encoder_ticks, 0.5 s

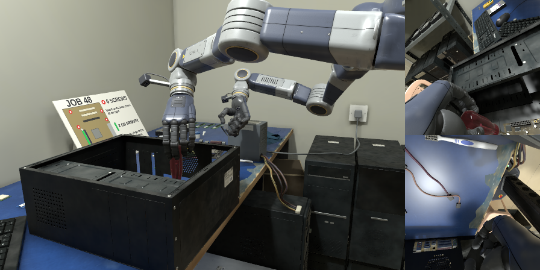R joints 73 58 -61 69 96 -104 132, 480 -353 172, 50 83 -24, -52 6 -85, 8, tips 18 31 106, 18 63 108, 7 44 74, -10 40 66, -21 39 59. L joints -17 95 -114 36 91 -111 143, 555 20 189, -1 1 -100, 10 -100 -1, 22, tips 16 -30 124, 22 -65 125, 4 -68 125, -12 -59 120, -28 -65 109. Torso joints 662. Base. Camera 341 743 411, 19 -95 -24, -98 -19 -2
2876,2713,1350,2829,3138,861,3547,8,18,31,106,18,63,108,7,44,74,-10,40,66,-21,39,59,1858,3127,746,2454,3085,789,3672,22,16,-30,124,22,-65,125,4,-68,125,-12,-59,120,-28,-65,109,662,0,0,2048

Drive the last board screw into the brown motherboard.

2876,2713,1350,2829,3138,861,3547,8,18,31,106,18,63,108,7,44,74,-10,40,66,-21,39,59,1860,3124,746,2457,3084,792,3674,7,19,-67,107,20,-47,118,5,-49,116,-12,-58,120,-28,-66,109,662,0,0,2048
